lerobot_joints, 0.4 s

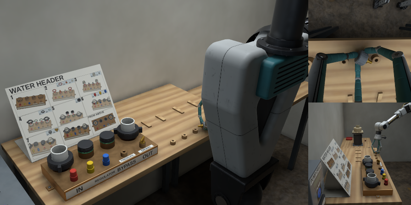R joints 61 72 -92 97 81 -55 -35, 485 -469 26, 7 12 -99, 48 87 14, 24, tips 0 -11 196, 22 7 199, -21 6 199. Torso joints 501. Base. Camera -284 510 787, 67 -58 -47, -65 -76 1
{"j1.pos": 60.6, "j2.pos": 72.5, "j3.pos": -91.8, "j4.pos": 97.4, "j5.pos": 81.0, "j6.pos": -55.2, "j7.pos": -35.0, "grip.pos": 14, "thumb_x.pos": 0.0, "thumb_y.pos": -11.1, "thumb_z.pos": 196.4, "index_x.pos": 21.6, "index_y.pos": 7.1, "index_z.pos": 199.0, "middle_x.pos": -20.7, "middle_y.pos": 6.2, "middle_z.pos": 199.3, "t1.pos": 501.3, "forward.pos": 0.0, "left.pos": 0.0, "turn_left.pos": 0.0}

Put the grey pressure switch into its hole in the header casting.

{"j1.pos": 63.9, "j2.pos": 76.0, "j3.pos": -89.0, "j4.pos": 102.2, "j5.pos": 82.6, "j6.pos": -61.1, "j7.pos": -34.5, "grip.pos": 5, "thumb_x.pos": 0.0, "thumb_y.pos": -4.9, "thumb_z.pos": 194.4, "index_x.pos": -2.3, "index_y.pos": -0.1, "index_z.pos": 191.1, "middle_x.pos": 2.5, "middle_y.pos": -1.0, "middle_z.pos": 191.8, "t1.pos": 501.3, "forward.pos": 0.0, "left.pos": -0.1, "turn_left.pos": 0.0}
